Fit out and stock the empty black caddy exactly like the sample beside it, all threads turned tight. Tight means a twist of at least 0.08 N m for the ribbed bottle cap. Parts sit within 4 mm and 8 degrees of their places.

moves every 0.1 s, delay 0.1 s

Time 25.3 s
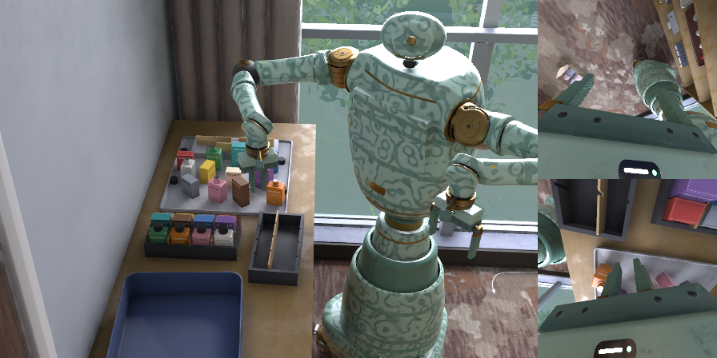C534 R487808689500600500407501463021e481746763 L609783591499600500436499577110e681722588

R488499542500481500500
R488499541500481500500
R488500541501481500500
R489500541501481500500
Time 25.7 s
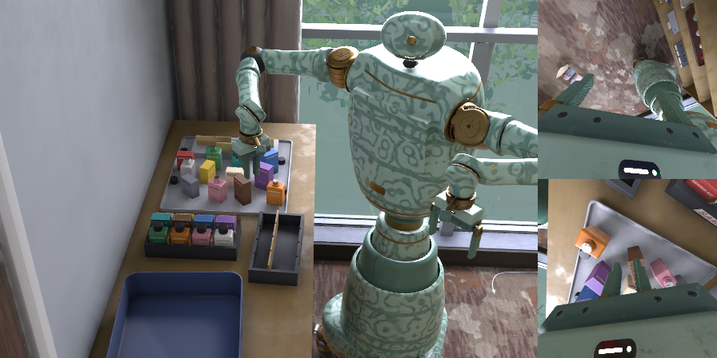C534 R483808705501600500419500441021e486743777 L609783591499600500436499577110e681722588

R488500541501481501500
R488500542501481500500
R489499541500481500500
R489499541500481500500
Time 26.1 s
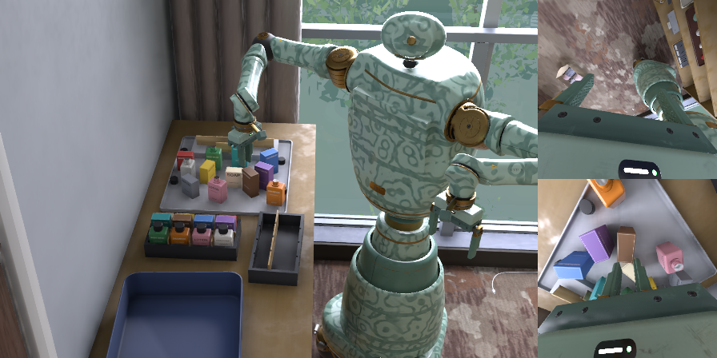C534 R478808724500600501440501420021e496737792 L609783591499600500436499577110e681722588

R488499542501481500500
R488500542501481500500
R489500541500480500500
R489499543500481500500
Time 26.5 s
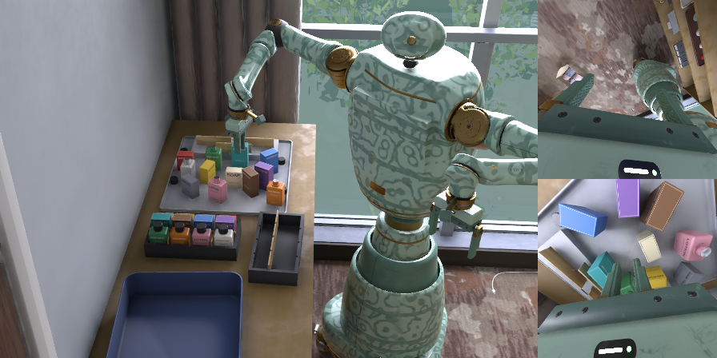C534 R473808742500600501465501406021e506730802 L609783591499600500436499577110e681722588

R488499545501483500500e521492514
R487501546501487500500
R487503544500492500500
R492510530
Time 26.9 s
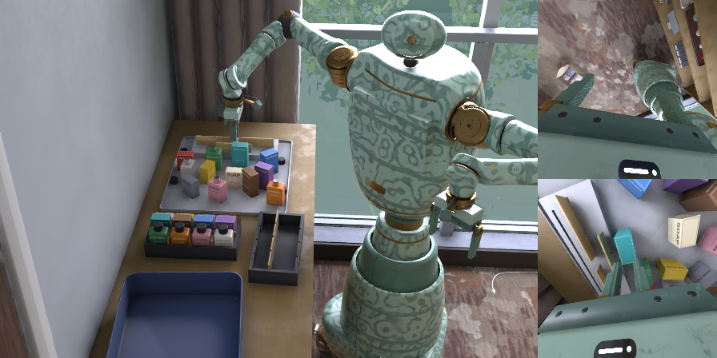C534 R468808762500600501489501401021e516726808 L609783591499600500436499577110e681722587

R496514515
R499510505
hold
hold
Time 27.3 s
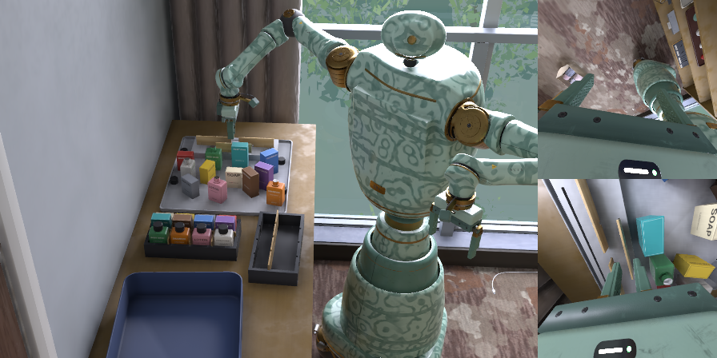C534 R465812770501600500491501400021e517726809 L609783591499600500436499577110e681722587

R500499500
R500502500500499500500
R501509500
R501517500500500500500
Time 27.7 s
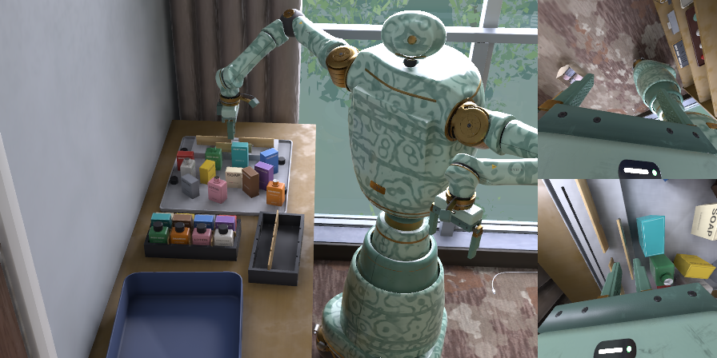C534 R466813770500600501492501400021e517726809 L609783591499600500436499577110e681722587

R501521500
R501521500
R501519500
R500516500
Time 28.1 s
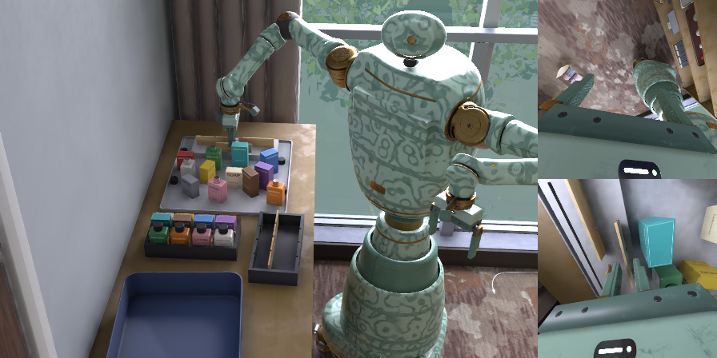C534 R466821770501600501492501400021e514727807 L609783591499600500436499577110e681722587

R500509500
R500502500
hold
hold
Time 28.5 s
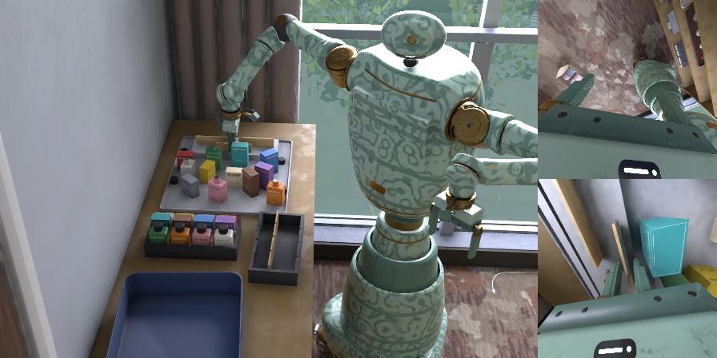C534 R466826770501600501492501400021e512729806 L609783591499600500436499577110e681722587

R500499500500500500478
hold
hold
hold
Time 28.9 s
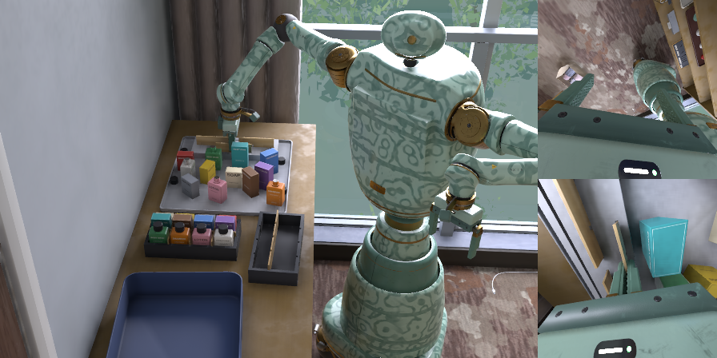C534 R466826770501600501492501400003e512729806 L609783591499600500436499577110e681722587

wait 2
R500498500
R500490500
R501480500e510498506
R501473500
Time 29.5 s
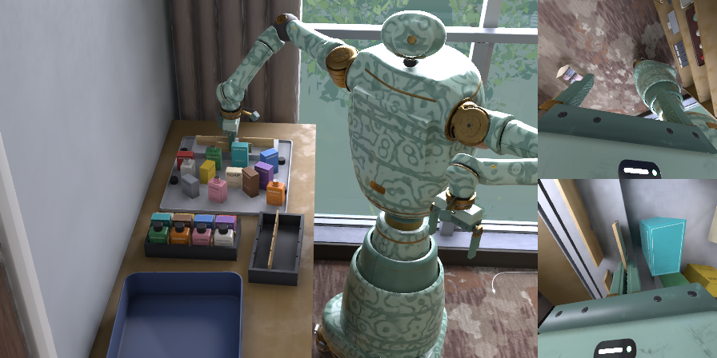C534 R466824770501600501492501400003e513728806 L609783591499600500436499577110e681722587

R501469500
R500460499
R502454494
R506462480500501500500
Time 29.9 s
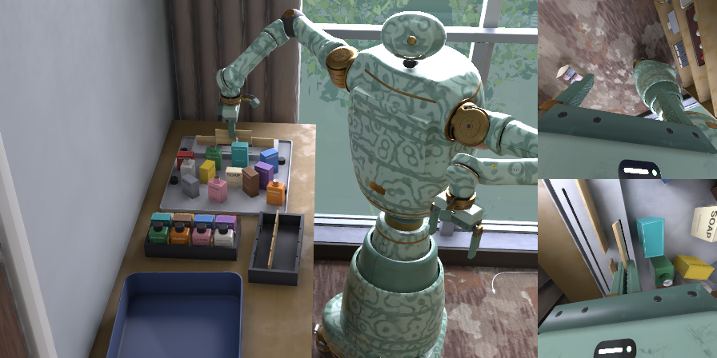C534 R466810770500600500492500400003e519725809 L609783591499600500436500577110e681722588

R509476467500503500500
R511489459500508499500
R511497459500514499500
R509500465500518500500
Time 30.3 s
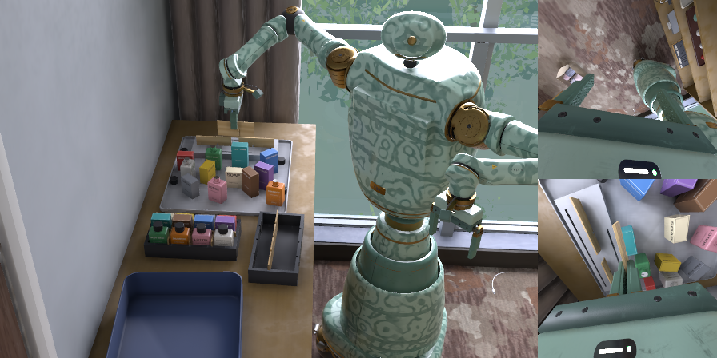C534 R470798755500600501483501401003e514725807 L609783591499600500436500577110e681722587

R508500471499519500500
R507500476499519500500
R506500477499519500500
R506500477500519500500
